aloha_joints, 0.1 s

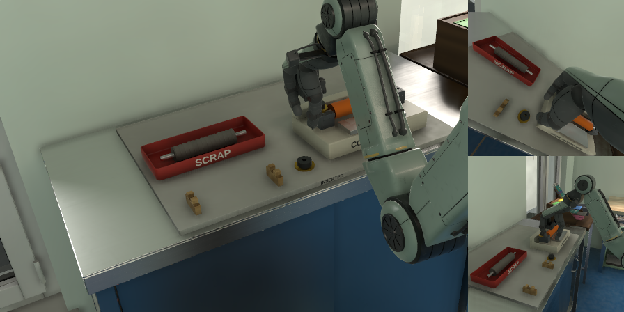R joints -1 23 122 2 -108 -3, 624 34 125, 1 -1 -100, 100 9 0, 21, tips 19 28 148, 20 84 150, 8 53 89, -14 48 79. Torso joints 643. Camera -280 421 644, 82 -22 -52, -31 -95 -9
[-0.015, 0.401, 2.125, 0.039, -1.876, -0.050, 0.18, 0.019, 0.028, 0.148, 0.020, 0.084, 0.150, 0.008, 0.053, 0.089, -0.014, 0.048, 0.079, 0.643]

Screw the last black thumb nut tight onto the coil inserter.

[-0.005, 0.339, 2.119, 0.099, -1.814, -0.119, 0.18, 0.019, 0.028, 0.148, 0.021, 0.084, 0.150, 0.008, 0.053, 0.089, -0.013, 0.049, 0.079, 0.643]
